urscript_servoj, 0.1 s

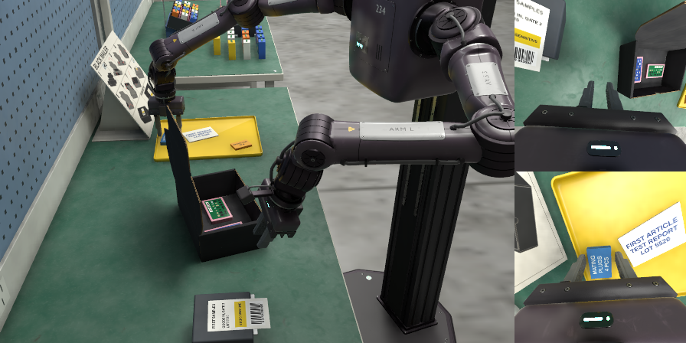R joints 79 40 -125 34 -56 28 26, 551 -515 27, -1 0 -100, -93 36 1, 55. L joints 55 66 -65 102 -64 -4 -63, 505 250 141, 23 -34 -91, -8 -94 33, 22. Torso joints 795. Base. Camera 792 1043 806, -28 -81 -52, -94 34 -1
servoj([1.3714, 0.7067, -2.1779, 0.5904, -0.9784, 0.4884, 0.4467]) # right
rq_move(127) # right
servoj([0.9681, 1.1484, -1.1262, 1.7781, -1.1138, -0.0723, -1.1045]) # left
rq_move(204) # left
set_torso([0.795])
set_base([0.000, 0.000, 0.0000])

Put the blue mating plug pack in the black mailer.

servoj([1.3497, 0.6912, -2.1798, 0.5620, -0.9636, 0.4992, 0.4485]) # right
set_base([0.000, 0.000, -0.0001])
